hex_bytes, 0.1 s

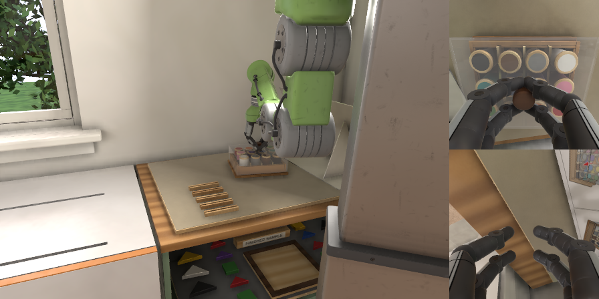R 576 413 1142, -13 96 27, -99 -14 2, 24, tips 18 -20 147, 18 20 147, -18 20 147, -18 -20 147. L 122 388 1079, 0 100 2, -99 1 -15, 0, tips 19 5 146, 18 -6 146, -18 -5 146, -18 5 146. Base. Camera 494, 0 35 94, 100 -1 0

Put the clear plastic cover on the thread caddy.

800800800800800800D06800800800800800800800800800800800800800800800800800800FFF8018B882A8007338338007348348008CD833800800800
